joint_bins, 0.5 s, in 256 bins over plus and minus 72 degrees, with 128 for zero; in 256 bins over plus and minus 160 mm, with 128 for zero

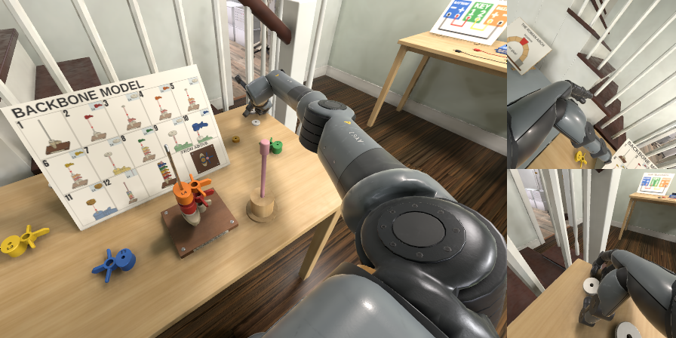R joints 65 50 -57 21 -121 43 -96, 783 -526 761, 50 16 -85, 19 -98 -7, 28, tips 17 16 108, 27 77 109, 6 44 75, -13 41 66. L joints 2 58 61 132 84 -84 94, 432 420 1182, 62 -73 -28, -74 -67 10, 96, tips 17 13 122, 29 -106 123, 6 -107 125, -18 -107 121. Torso joints 494. Base. Head -36 45. Camera 115 -47 1251, 57 -41 -71, -59 -81 0

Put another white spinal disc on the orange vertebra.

128 128 128 128 128 128 128 52 128 133 128 128 123 128 128 128 128 128 128 128 128 128 128 128 128 128 128 255 128 128 128 128 128 128 128 128 128 128 128 128 128 128 128 128 128 128
